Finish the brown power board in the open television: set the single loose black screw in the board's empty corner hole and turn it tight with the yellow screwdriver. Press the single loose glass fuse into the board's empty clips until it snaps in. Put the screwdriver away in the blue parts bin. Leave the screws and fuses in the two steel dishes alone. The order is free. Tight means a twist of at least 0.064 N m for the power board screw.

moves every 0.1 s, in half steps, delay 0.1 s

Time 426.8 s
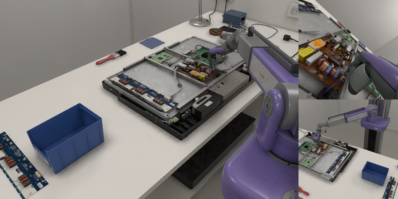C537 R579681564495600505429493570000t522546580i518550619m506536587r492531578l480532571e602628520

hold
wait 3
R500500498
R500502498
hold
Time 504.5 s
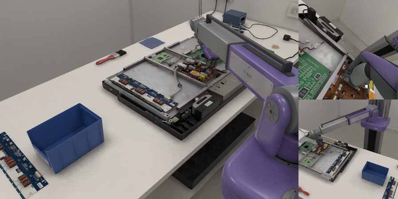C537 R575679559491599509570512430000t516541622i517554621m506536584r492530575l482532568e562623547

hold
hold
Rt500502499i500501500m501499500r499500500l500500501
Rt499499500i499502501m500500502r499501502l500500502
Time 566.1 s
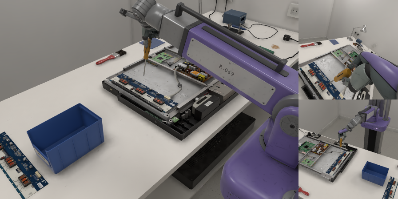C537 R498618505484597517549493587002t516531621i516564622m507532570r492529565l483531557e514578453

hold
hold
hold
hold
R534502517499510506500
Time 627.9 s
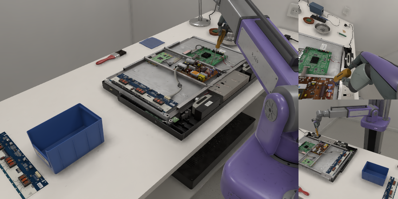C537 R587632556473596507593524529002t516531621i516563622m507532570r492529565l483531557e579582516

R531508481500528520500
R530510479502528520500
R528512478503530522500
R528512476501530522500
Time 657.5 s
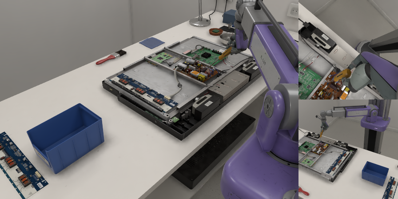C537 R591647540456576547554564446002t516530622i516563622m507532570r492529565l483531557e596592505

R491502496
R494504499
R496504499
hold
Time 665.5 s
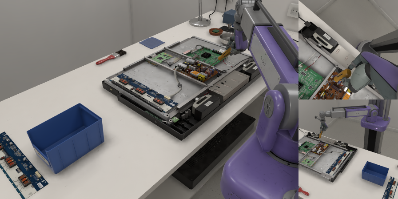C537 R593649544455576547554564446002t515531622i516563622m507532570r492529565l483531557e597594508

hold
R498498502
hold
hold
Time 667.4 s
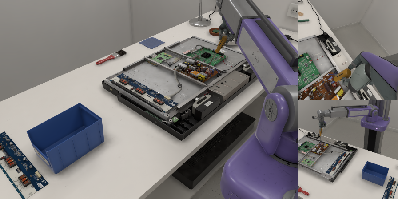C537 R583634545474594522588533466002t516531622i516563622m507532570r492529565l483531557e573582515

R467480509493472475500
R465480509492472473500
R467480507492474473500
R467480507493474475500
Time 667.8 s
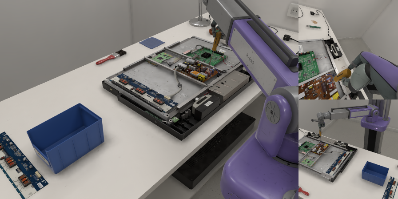C537 R576630547489599512598513484002t516530622i516563622m507532570r492529565l483531557e559581517

R467480507491474475500
R465482509490472473500
R467482509492472473500
R471484506493476479500
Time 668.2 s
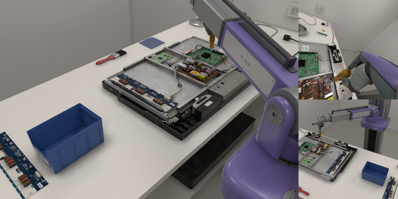C537 R569626549507600505600493504002t516530622i516563622m507532570r492529565l483531557e546582518

R476484503494482483500
R482488504495486487500
R488492502498490490500
R494496499499494494500
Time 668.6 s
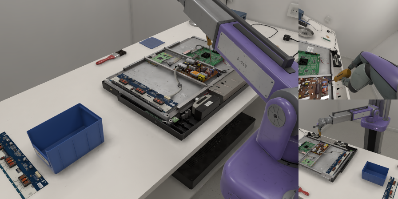C537 R565624550517598503597483516002t516530622i516563622m507532570r492529565l483531557e539582517

R500496498
hold
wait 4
R503498497
hold
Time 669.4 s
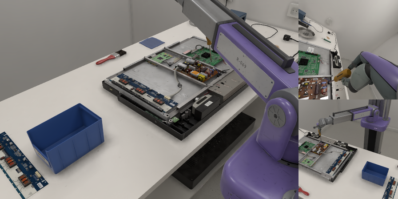C537 R565624550518598502597482517002t516530622i516563622m507532570r492529565l483531557e539582517

hold
hold
R487484495t503531485i506467486
R470472492500498500500
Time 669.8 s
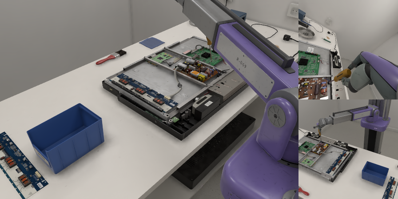C537 R564623550518598502597482517002t516531622i516563622m507532570r492529565l483531557e538582517

R448474487498486500500i506468487
R431484484494472499500
R418492479490464500500
R405498477490464500500t504530486i506469488
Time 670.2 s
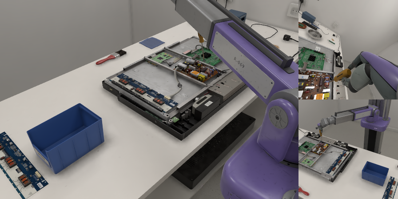C537 R550619546518598501593483534002t515530622i516563622m507532570r492529565l483531557e528578510

R398500475492464500500
R394500473492462500500
R396500471490462500500
R397500467490464500500
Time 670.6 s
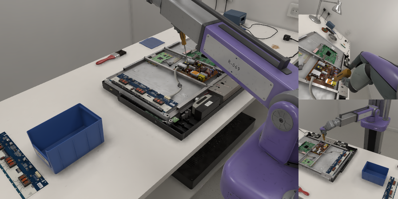C537 R528619541519598499580485559002t516531622i516563622m507532570r492529565l483531557e512578501

R400500462491464498500
R401500456493464497500
R400500452493464495500
R403500449491464496500
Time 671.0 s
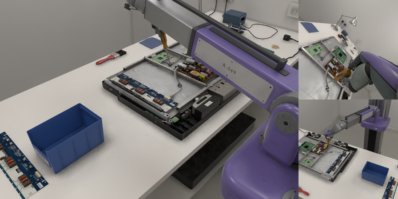C537 R506620532522598499561487578002t516531622i516563622m507532570r492529565l483531557e497578489

R405500449491464496500
R405500447493464495500
R406500442493464495500
R411502439491464496500
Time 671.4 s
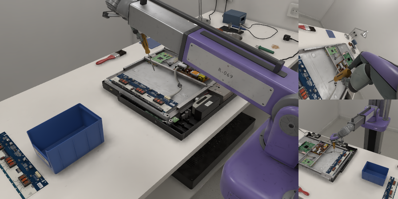C537 R485620521527596500537490592002t516531622i516563622m507532570r492529565l483531557e483578477

R413502435493464495500
R416500434495464495500
R420500429496464493500
R421500425496466493500
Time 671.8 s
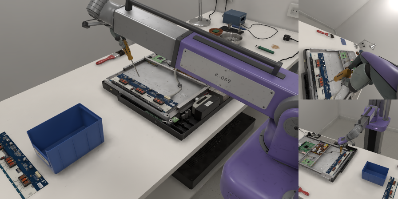C537 R467621507532595504511493599002t516531622i516563622m507532570r492529565l483531557e472578462

R422500422496466493500
R424500422496464493500
R426500422496464493500
R430502419494464493500
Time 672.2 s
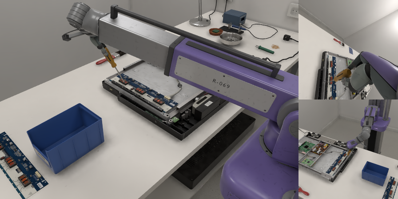C537 R450621490536593511484495599002t516531622i516563622m507532570r492529565l483531557e462579446

R433502414496464493500
R438500411498466492500
R439500407500466492500
R443502406500466492500
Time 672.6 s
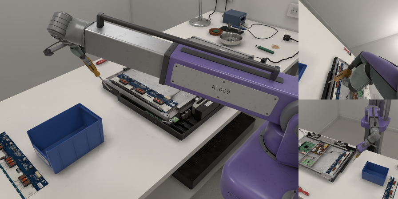C537 R433622469539590521456498590002t516531622i516563622m507532570r492529565l483531557e454580429

R447502407500466492500
R447502407500464492500
R453506414500464492500
R459514423500466492500
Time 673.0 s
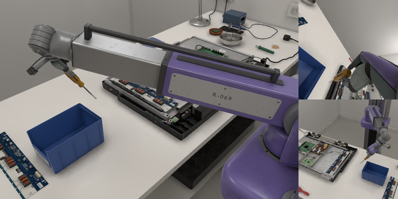C537 R422624450538587532434501575002t516531622i516563622m507532570r492529565l483531557e449581411

R469526439501476496500
R476534456500488498500
R487536476
R496532491
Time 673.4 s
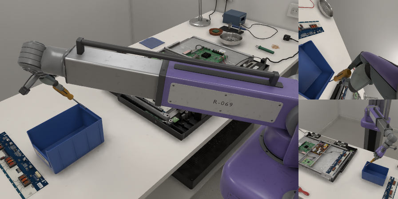C537 R417631442537586535428503569002t516531622i516563622m507532570r492529565l483531557e446587403

R502518498
hold
hold
hold
R502498502500498500500
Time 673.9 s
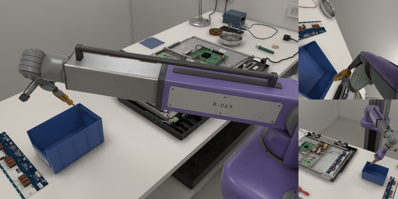C537 R417633441537586535428503570002t516531622i516563622m507532570r492529565l483531557e446589403

Rt503530486
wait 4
R504496501
hold
R504496501
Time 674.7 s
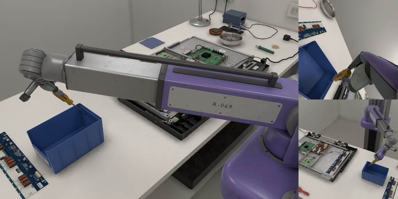C537 R417633442537586535428503569002t516531622i516563622m507532570r492529565l483531557e446589403

hold
hold
R502510502
R502526502
R502542500
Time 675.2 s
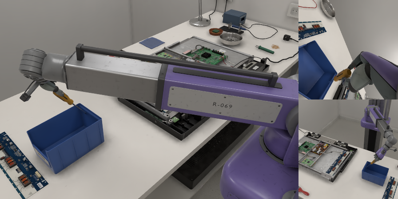C537 R417636442537586535428503569002t516531622i516563622m507532570r492529565l483531557e446592403

R502552500
R502560500
R502562502
R502560500
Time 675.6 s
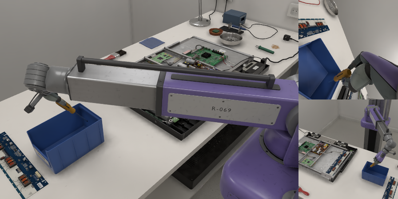C537 R417647442537586535428503569002t516531622i516563622m507532570r492529565l483531557e446603403

R502558500
R502546500
R502534498498502502500
R492528490497502503500
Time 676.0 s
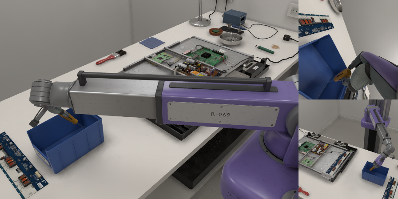C537 R417659442537586535428503569002t516531622i516563622m507532570r492529565l483531557e446612403

R479528478493500506500
R472530473491500506500
R474530473491502506500
R477534476491502508500
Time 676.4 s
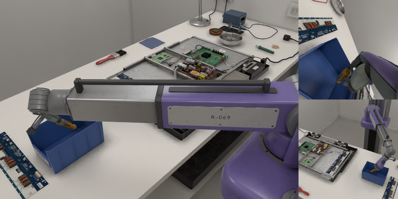C537 R412666437534589531428504570002t515531622i516563622m507532570r492529565l483531557e442617401

R479536478491502508500
R479538480491502506500
R482538483491502506500
R485542485491502508500
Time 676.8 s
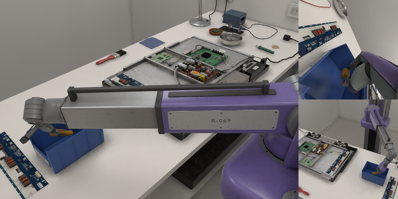C537 R406675432531592524429505571002t515531622i516563622m507532570r492529565l483531557e438623399

R487544486493502508500
R487544488493502508500
R490544490491502508500
R494540491491502508500
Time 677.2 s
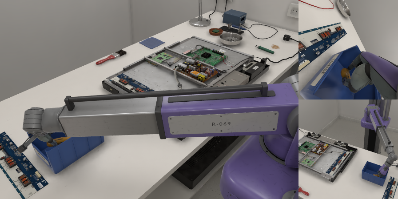C537 R403684429527594520430505572002t515531622i516563622m507532570r492529565l483531557e437631399

R497532495
R499524496497500505500
R500518498497500505500
hold
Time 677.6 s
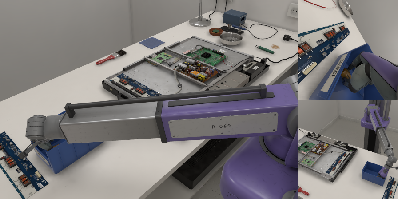C537 R402692428524596516431505572002t514531622i516563622m507532570r492529565l483531557e437636399

hold
R502498500498500500500
hold
hold
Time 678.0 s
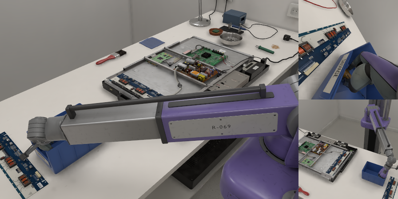C537 R402692428524596516431505572002t514531622i516563622m507532570r492529565l483531557e437636399

R502496502t503523490i504476492
Rt501508497i501492498r500500499
Rt500499500i500501500r500500501l501500500
Rr499500500l499500500
Rt500499500r500500499l499500500
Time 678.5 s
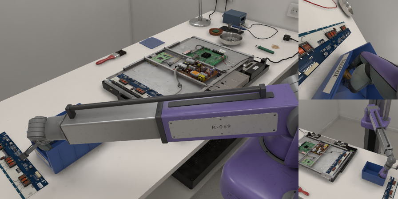C537 R402692428523596515431505572006t514528622i515565623m507532570r492529565l483531557e437636399

Ri500501500r500500499l500500501
Rt500498499i499502500l501500500
Rt500494500i499506501m500500504r500500503l501500502
Rt501492500i500509500m500501507l501499506
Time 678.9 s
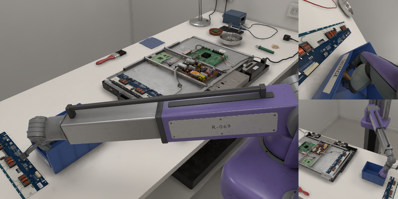C537 R402692428523596515431505572011t514525621i515569623m507532572r492529566l483531558e437636399

Ri500507500m499502512r499502509l500501507
Rl500500505
Rt500499501m500502506r499501504l499502506
Rm500501503r500501503l500501507
